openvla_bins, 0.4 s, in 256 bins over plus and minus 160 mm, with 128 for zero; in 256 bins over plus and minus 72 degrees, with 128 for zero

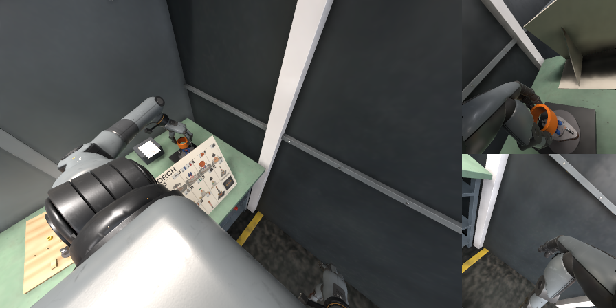R 308 454 546, 0 61 79, 64 -61 47, 96, tips 17 -13 122, 29 106 123, 6 107 125, -18 107 121. L -262 -66 830, 0 62 78, -100 8 -6, 50, tips 17 -12 124, 26 -79 125, 6 -79 124, -14 -43 56. Base. Head 40 52. Camera 1544, 0 -62 -78

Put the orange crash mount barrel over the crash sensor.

128 128 128 128 128 128 255 128 128 128 128 128 128 128 128 128 128 128 128 130 139 141 128 128 128 93 128 128 128 128 128 128 128 128 128 128 128 128 128 128 128 128 128
